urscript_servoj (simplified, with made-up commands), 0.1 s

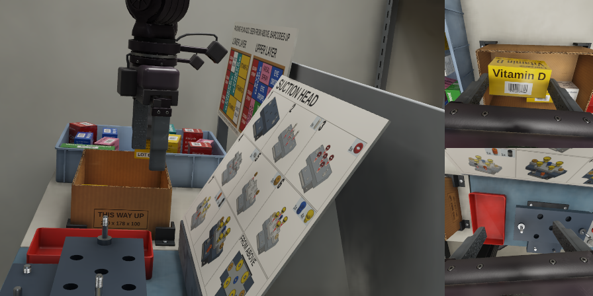R joints 110 73 -118 114 -80 2 129, 408 -349 220, 0 0 -100, 0 -100 0, 110. L joints 96 14 -112 84 -71 7 -34, 500 39 174, 0 1 -100, -25 -97 -1, 96. Torso joints 828. Base. Camera 227 -1131 409, 34 91 -22, 94 -33 9
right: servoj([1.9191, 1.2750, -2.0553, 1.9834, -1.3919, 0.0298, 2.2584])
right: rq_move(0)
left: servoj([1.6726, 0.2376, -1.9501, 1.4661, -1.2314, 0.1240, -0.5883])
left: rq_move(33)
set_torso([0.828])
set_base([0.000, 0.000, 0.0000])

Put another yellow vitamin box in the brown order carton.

right: servoj([1.9093, 1.2729, -2.0604, 1.9811, -1.3793, 0.0226, 2.2577])
left: servoj([1.6534, 0.0972, -1.9459, 1.3857, -1.2216, 0.1362, -0.4955])
left: rq_move(44)
set_torso([0.833])
set_base([0.000, 0.000, 0.0001])
